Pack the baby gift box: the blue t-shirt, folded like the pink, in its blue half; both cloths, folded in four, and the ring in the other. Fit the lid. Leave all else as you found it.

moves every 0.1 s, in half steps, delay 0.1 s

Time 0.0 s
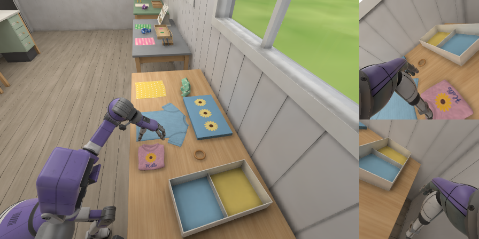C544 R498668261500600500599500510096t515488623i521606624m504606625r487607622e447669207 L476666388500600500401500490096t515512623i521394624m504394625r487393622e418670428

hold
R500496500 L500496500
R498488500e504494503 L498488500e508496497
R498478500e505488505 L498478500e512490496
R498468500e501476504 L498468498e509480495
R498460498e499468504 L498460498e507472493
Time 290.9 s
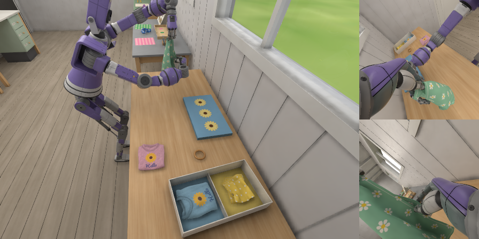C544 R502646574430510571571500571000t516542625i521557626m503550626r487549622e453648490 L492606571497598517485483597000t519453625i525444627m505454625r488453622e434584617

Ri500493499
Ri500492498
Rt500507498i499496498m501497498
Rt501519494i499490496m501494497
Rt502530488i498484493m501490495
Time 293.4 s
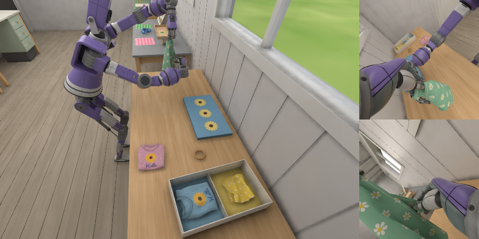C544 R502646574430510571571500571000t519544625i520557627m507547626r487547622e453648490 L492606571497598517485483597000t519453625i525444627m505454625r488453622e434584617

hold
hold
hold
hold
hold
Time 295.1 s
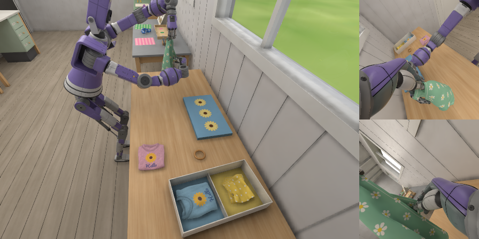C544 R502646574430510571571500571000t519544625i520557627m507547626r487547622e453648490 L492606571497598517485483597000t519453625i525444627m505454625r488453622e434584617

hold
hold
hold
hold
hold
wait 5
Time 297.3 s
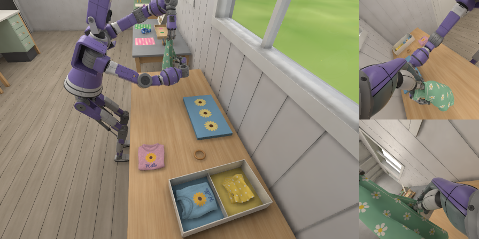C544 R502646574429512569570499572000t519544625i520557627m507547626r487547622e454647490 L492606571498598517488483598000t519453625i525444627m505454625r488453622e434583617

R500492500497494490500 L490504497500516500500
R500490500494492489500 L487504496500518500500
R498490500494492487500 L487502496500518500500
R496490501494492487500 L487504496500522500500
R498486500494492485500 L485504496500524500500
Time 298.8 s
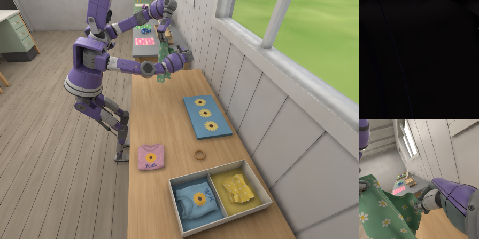C544 R500636574431554548546482587000t519544625i520557627m507546625r487547622e460630496 L479610567509599514555484582000t519453625i525444627m505454625r488453622e436587614

R494482501497492476500 L479506495500534502500e496490497
R496482501499492478500 L479504495500534502500e499492494
R496484499501492478500 L479506495500534502500e501494494
R496482499501492478500 L479504495498534500500e496486499
R496486499499492478500 L479506497500534500500e494492501
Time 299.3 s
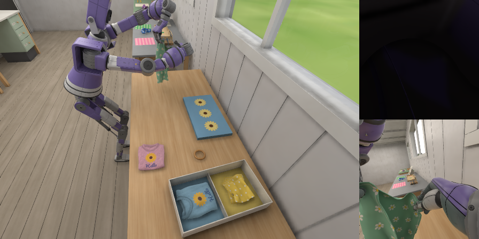C544 R499632574440568542535475590000t519545625i520557627m507546625r487547622e461625495 L474611566512599510578484561000t519453625i525444627m505454625r488453622e436585613

R494482499501492478500 L479504495500532500500e497490496
R494484499501494478500 L479506495500532502500e499496496
R496484497503494477500 L479506495500534502500e497492496
R494484499503492479500 L479506495500534500500e496484497
R494484499503494479500 L481504494500534500500e491478495
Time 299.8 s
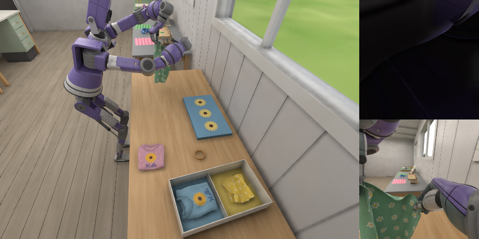C544 R498629573453579539523469592000t519545625i520557627m507546625r487547622e461624493 L468613564514599506593485534000t519453625i525444627m505454625r488453622e435583613

R494484499503494479500 L481506494500534502500e489478495
R494486497505494479500 L479506495500534502500e493482495
R494484499505494479500 L479504495500532500500e492480497
R494486499505494479500 L479506495500534500500e493482495
R496484499505496479500 L481506494500534502500e493482493
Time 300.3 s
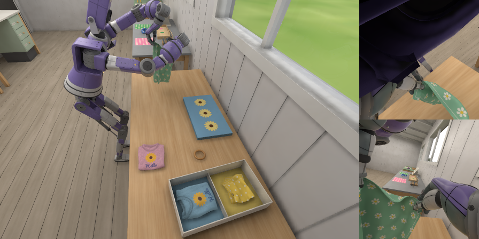C544 R497625573468586539510462592000t519545625i520557627m507546625r487547622e461624490 L462614563515599501599485501000t519452624i525444627m505454625r488453622e433577611

R496486497508496481500 L481506494500532502500e493482493
R496486497508496481500 L481504494500532500500e493484495
R494488499506496483500i499476490 L481504494500530500500e494488497
R494488499506496485500 L483504496500528500500e496490497
R496492499506496485500 L486506498500526502500e496490497
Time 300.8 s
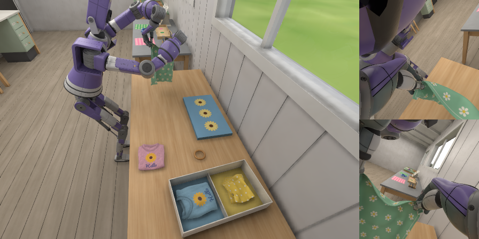C544 R496621572481588543500456590000t519545625i520557627m507544624r487547622e461625487 L458616561514599497596485475000t519452624i525444627m505454625r488453622e432573610

R496492499506498487500 L488504498500524502500e496490497
R496492499507498489500 L487504496500522500500e496492497
R496492499507498491500e500502486 L489502495500518500500e498494498
R498494500505498491500m499496497e500498488 L490502497500516500500e498496498
R498492498503500492500 L492502499500514500500e498494498
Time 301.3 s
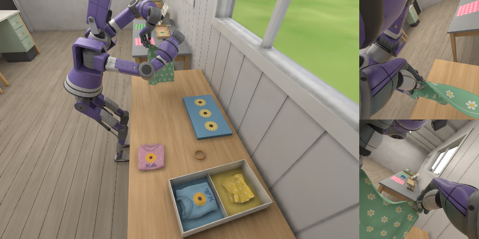C544 R496618572491587548492451587000t520546625i521558627m506541622r487547622e461626483 L454617560513599494588486454000t519451624i526443627m505454625r488453622e431571609

R498496500503500496500 L494502499500512500500
R498496500503498496500 L496500499500510500500
R500498500 L496502499
L498502500500504500500
hold
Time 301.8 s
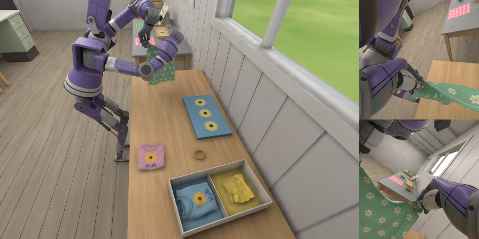C544 R495617572494587550489450586000t520546625i521558627m506541622r487547622e461627483 L453617560512599493583486447000t519451624i526443627m505454625r488453622e431571609

L500500500
hold
hold
hold
hold
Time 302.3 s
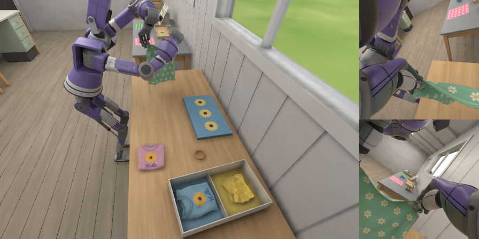C544 R495617572494587550489450586000t520546625i521558627m506541622r487547622e461626483 L452617560512599492583486446000t519451624i526443627m505454625r488453622e431571609

hold
hold
hold
hold
hold
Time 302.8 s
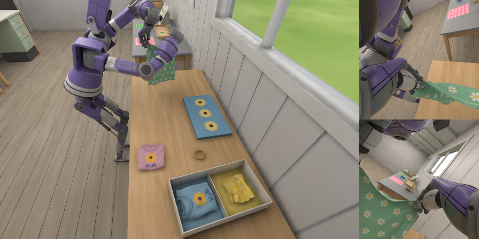C544 R495617572494586550489450586000t520546625i521558627m506541622r487547622e461626483 L452617560512599492583486446000t519451624i526443627m505454625r488453622e431571609

hold
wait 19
B499500500
B492500500
B478500500
R494498499 L494498499500500500500 B463500500
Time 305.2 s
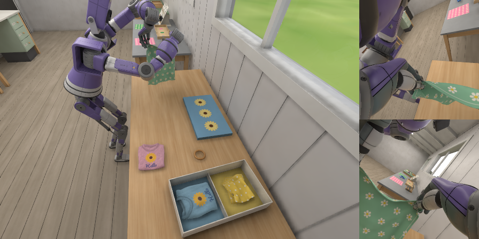C544 R495618572494586550489450586000t520546625i521558627m506541622r487547622e460626483 L452617560512599492583486446000t519451624i526443627m505454625r488453622e430571609

B450500500
B443500500
R498498498500502498500 B441500500
B444500501
R500500500 B452500501
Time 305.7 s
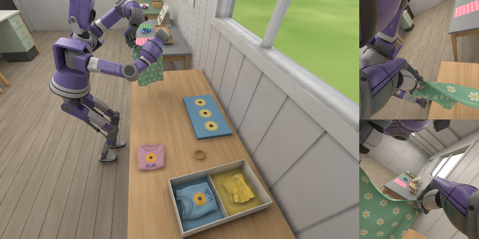C544 R469617568495587550489450586000t520546625i521558627m506541622r487547622e434627478 L426617556512599492583486446000t519451624i526443627m505454625r488453622e404571605

B464500500
B479500500
hold
hold
hold
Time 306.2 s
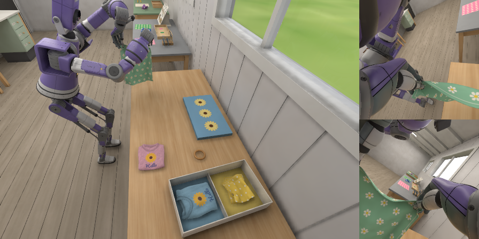C544 R452617565495587550489450586000t520546625i521558627m506541622r487547622e418627476 L409617553512599493583486446000t519451624i526443627m505454625r488453622e388571602

hold
hold
hold
hold
hold
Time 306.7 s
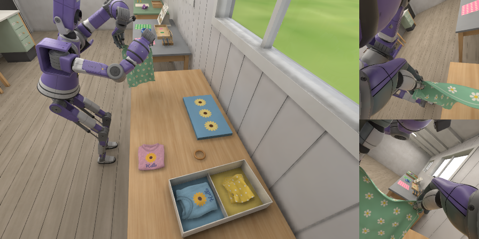C544 R453617565495587550489450586000t520546625i521558627m506541622r487547622e419627476 L410617553512599492583486446000t519451624i526443627m505454625r488453622e388571602

hold
hold
hold
hold
hold
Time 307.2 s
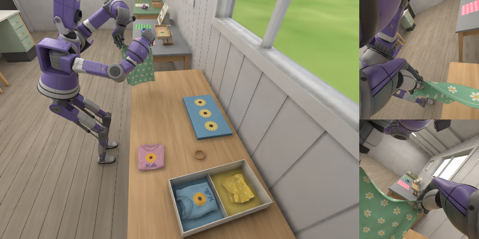C544 R453617565495587550489450586000t520546625i521558627m506541622r487547622e418627476 L410617553512599492583486446000t519451624i526443627m505454625r488453622e388571602

hold
hold
hold
hold
hold
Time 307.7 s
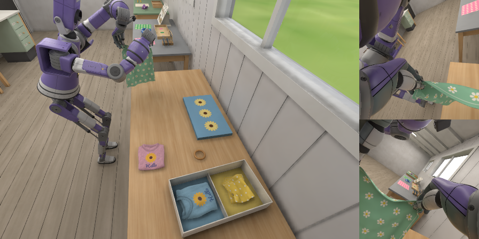C544 R453617565495587550489450586000t520546625i521558627m506541622r487547622e418627476 L410617553512599492583486446000t519451624i526443627m505454625r488453622e388571602

hold
hold
hold
hold
hold
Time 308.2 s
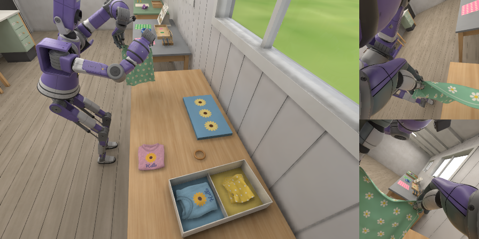C544 R453617565495587550489450586000t520546625i521558627m506541622r487547622e418627476 L410617553512599492583486446000t519451624i526443627m505454625r488453622e388571602

hold
hold
hold
hold
hold
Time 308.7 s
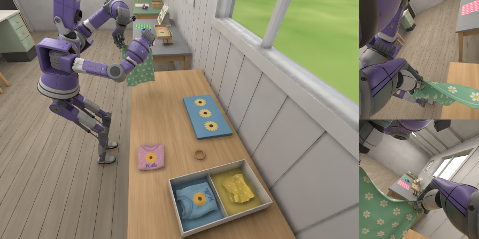C544 R453617565495587550489450586000t520546625i521558627m506541622r487547622e418627476 L410617553512599492583486446000t519451624i526443627m505454625r488453622e388571602

hold
hold
hold
hold
hold
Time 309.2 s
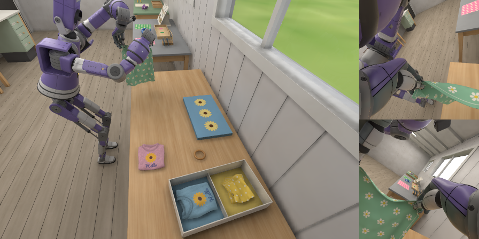C544 R453617565495587550489450586000t520546625i521558627m506541622r487547622e418627476 L410617553512599492583486446000t519451624i526443627m505454625r488453622e388571602

hold
hold
hold
hold
hold
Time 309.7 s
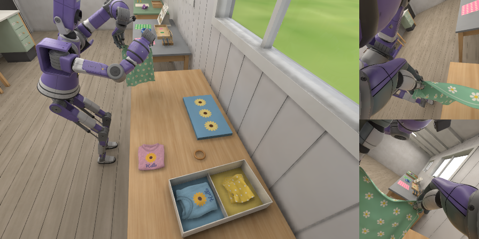C544 R453617565495587550489450586000t520546625i521558627m506541622r487547622e418627476 L410617553512599492583486446000t519451624i526443627m505454625r488453622e388571602

hold
hold
hold
hold
R501502496 L499502496
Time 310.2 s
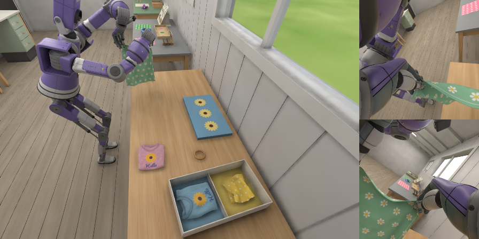C544 R453617565495587550489450586000t520546625i521558627m506541622r487547622e418627476 L410617553512599492583486446000t519451624i526443627m505454625r488453622e388571602

R503504492500500502500 L501504492500502500500
R502506486 L502506488
R504506481 L504506485500502500500
R505508477 L504508481
R505508475 L503508477500502500500
